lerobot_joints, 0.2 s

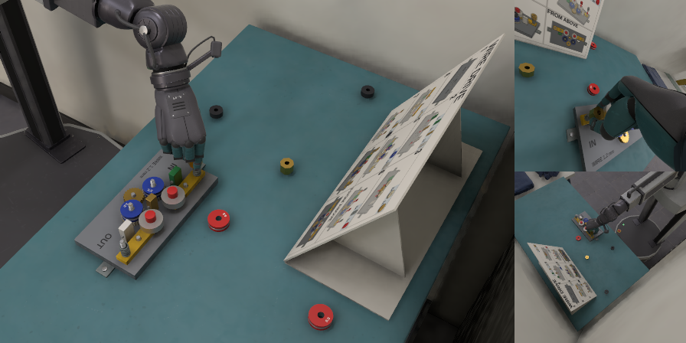R joints -9 82 72 -28 -56 53, 690 45 73, 0 2 -100, 84 -54 -1, 3, tips 16 30 122, 15 65 123, 7 33 70, -8 29 64, -17 31 56. Torso joints 703. Base. Camera 1230 -417 890, -41 48 -77, 75 66 1
{"j1.pos": -9.4, "j2.pos": 81.8, "j3.pos": 71.9, "j4.pos": -28.1, "j5.pos": -56.2, "j6.pos": 53.1, "grip.pos": 4, "thumb_x.pos": 16.1, "thumb_y.pos": 30.2, "thumb_z.pos": 121.7, "index_x.pos": 15.4, "index_y.pos": 64.5, "index_z.pos": 122.5, "middle_x.pos": 6.9, "middle_y.pos": 32.6, "middle_z.pos": 69.8, "ring_x.pos": -7.8, "ring_y.pos": 28.8, "ring_z.pos": 64.3, "little_x.pos": -17.0, "little_y.pos": 31.0, "little_z.pos": 56.2, "t1.pos": 702.8, "forward.pos": 0.0, "left.pos": 0.0, "turn_left.pos": 0.0}

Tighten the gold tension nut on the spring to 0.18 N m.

{"j1.pos": -13.1, "j2.pos": 82.4, "j3.pos": 111.5, "j4.pos": -36.7, "j5.pos": -73.6, "j6.pos": 80.4, "grip.pos": 0, "thumb_x.pos": 17.0, "thumb_y.pos": 45.3, "thumb_z.pos": 116.5, "index_x.pos": 17.6, "index_y.pos": 47.8, "index_z.pos": 118.6, "middle_x.pos": 6.9, "middle_y.pos": 32.8, "middle_z.pos": 69.7, "ring_x.pos": -8.0, "ring_y.pos": 29.1, "ring_z.pos": 63.2, "little_x.pos": -16.5, "little_y.pos": 30.9, "little_z.pos": 57.5, "t1.pos": 702.8, "forward.pos": 0.0, "left.pos": 0.1, "turn_left.pos": 0.0}
